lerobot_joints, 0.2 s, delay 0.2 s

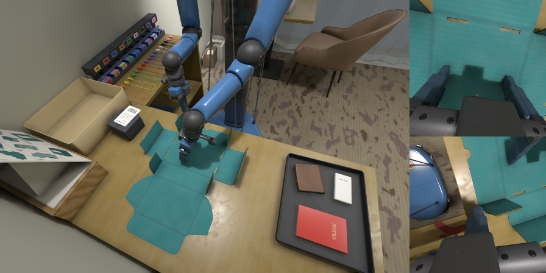R joints -8 -14 118 9 -90 -76, 389 -135 903, 23 19 -96, 97 -11 21, 0. L joints -24 32 47 14 -75 -73, 558 -56 838, -2 -26 -97, -100 7 0, 94. Torso joints 769. Base. Camera 927 215 1543, -53 -26 -81, -34 94 -8
{"right_j1.pos": -8.2, "right_j2.pos": -14.1, "right_j3.pos": 118.5, "right_j4.pos": 9.0, "right_j5.pos": -89.8, "right_j6.pos": -75.8, "right_grip.pos": 0, "left_j1.pos": -24.0, "left_j2.pos": 32.4, "left_j3.pos": 47.1, "left_j4.pos": 14.5, "left_j5.pos": -74.9, "left_j6.pos": -73.0, "left_grip.pos": 100, "t1.pos": 768.9, "forward.pos": 0.0, "left.pos": 0.0, "turn_left.pos": 0.0}

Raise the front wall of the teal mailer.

{"right_j1.pos": -5.9, "right_j2.pos": -13.3, "right_j3.pos": 115.1, "right_j4.pos": 9.6, "right_j5.pos": -88.3, "right_j6.pos": -78.8, "right_grip.pos": 0, "left_j1.pos": -23.8, "left_j2.pos": 33.0, "left_j3.pos": 44.0, "left_j4.pos": 14.7, "left_j5.pos": -72.6, "left_j6.pos": -73.4, "left_grip.pos": 100, "t1.pos": 768.1, "forward.pos": 0.0, "left.pos": 0.0, "turn_left.pos": 0.0}
